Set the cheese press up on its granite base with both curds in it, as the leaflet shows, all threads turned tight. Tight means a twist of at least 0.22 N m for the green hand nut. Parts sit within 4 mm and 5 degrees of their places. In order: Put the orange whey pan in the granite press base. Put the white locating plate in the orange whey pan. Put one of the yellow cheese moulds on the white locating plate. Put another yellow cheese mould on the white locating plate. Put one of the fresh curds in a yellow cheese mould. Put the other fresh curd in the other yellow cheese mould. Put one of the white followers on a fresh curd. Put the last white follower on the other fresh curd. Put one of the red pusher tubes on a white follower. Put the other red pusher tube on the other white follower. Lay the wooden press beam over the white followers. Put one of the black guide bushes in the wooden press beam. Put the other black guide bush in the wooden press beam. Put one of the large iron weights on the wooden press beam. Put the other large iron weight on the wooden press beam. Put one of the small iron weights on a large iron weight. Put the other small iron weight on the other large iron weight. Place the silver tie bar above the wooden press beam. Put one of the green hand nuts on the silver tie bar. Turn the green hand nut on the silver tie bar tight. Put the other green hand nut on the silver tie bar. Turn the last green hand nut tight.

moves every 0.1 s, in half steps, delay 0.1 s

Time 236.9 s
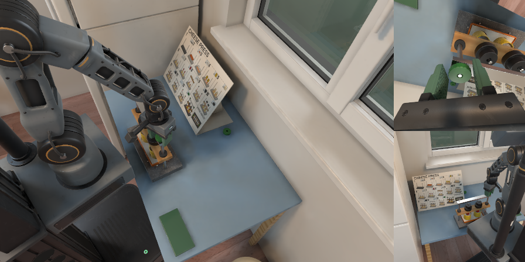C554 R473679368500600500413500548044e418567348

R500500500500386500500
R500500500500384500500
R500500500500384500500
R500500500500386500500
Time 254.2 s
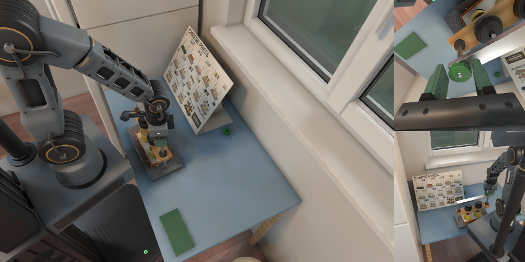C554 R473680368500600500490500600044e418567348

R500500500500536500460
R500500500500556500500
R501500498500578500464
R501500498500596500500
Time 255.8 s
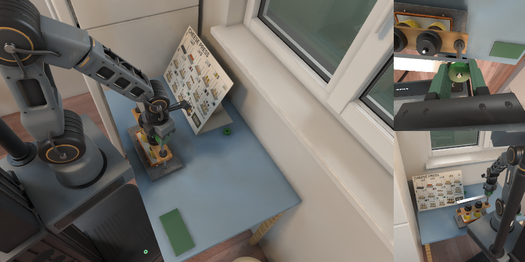C554 R473680368500600500564500423033e419567348

R501500498500604500500
R501500498502604501500
R501500498502604501500
R501500498502606501500
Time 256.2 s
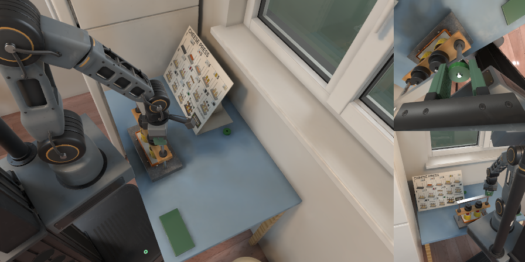C554 R473680368500600500492500400033e419567348

R501500498500606500500
R501500498500604500500
R501500498500598500500
R501500498500590500500
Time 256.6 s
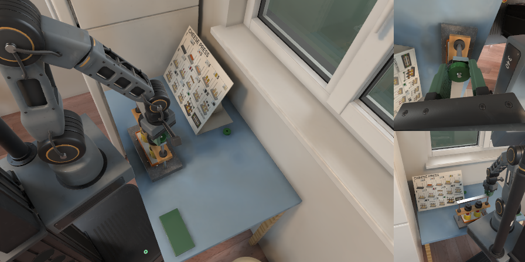C554 R473680368500600500425500434033e419567348

R499500497500582500500
R499500497500574500500
R499500497500570500500
R499500497500566500500
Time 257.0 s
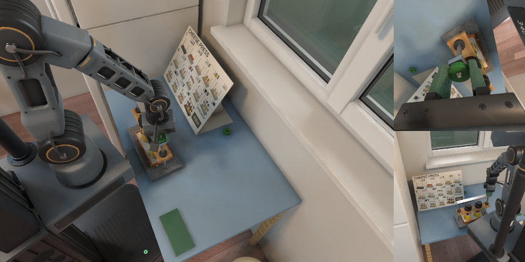C554 R473680368500600500400500496033e419567348

R499502497500550500500
R500500500500488500500
hold
hold
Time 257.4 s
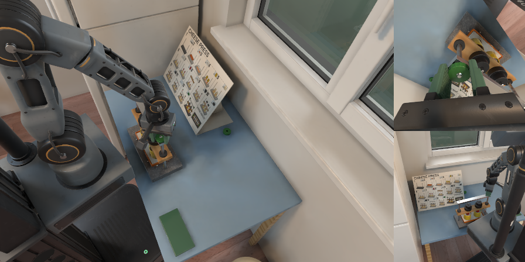C554 R473680368500600500401500514033e419567348

hold
hold
R500500500500512500500
R500500500500522500500
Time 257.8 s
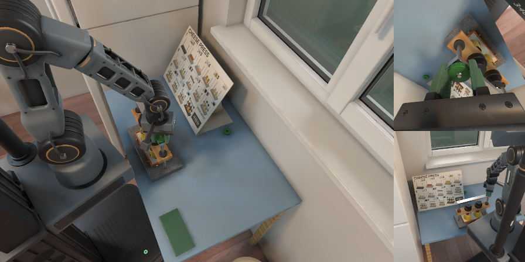C554 R473680368500600500401500511033e419567348

R500500500500520500500
hold
hold
R500500500500504500523
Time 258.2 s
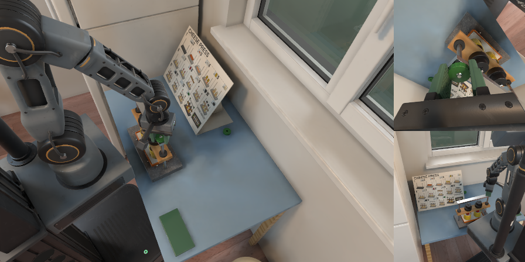C554 R473680368500600500402500518033e419567348

hold
hold
hold
hold
hold
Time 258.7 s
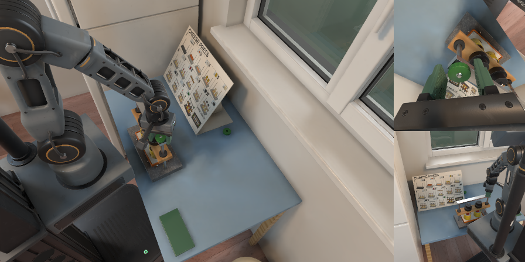C554 R473680368500600500402500519053e419567348

R500496500
R501478498
R505460496
R523450481
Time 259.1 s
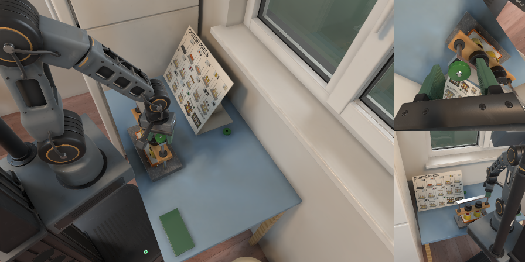C554 R473677368500600500402500520056e415567347

R546448464
R570458455
R581472454500498500500
R571486464497490501500
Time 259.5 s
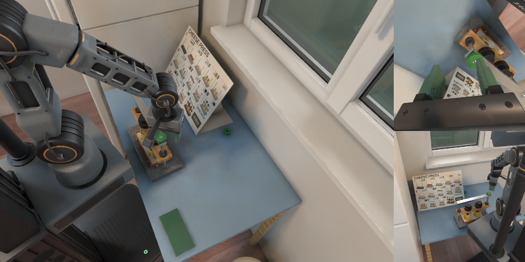C554 R484667360500600500402500520056e418567347

R554496478497480501500
R541502489496470500500
R538506494496464500500
R535508495497462498500
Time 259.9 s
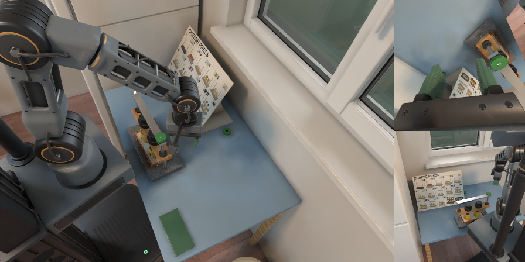C554 R494666356499600499400499506056e425568347

R534510496497462498500
R532510500497462498500
R531512502496462500500
R530512503497464498500
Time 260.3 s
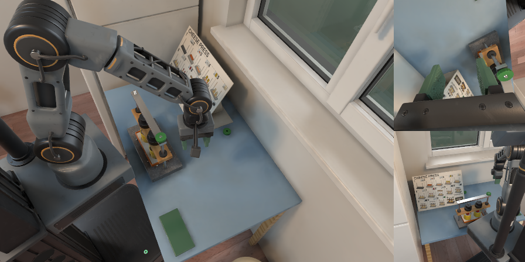C554 R502668356501600496402500478056e432570348

R529514505497464498500
R527514506497462498500
R526514508497462498500
R525514509498462496500
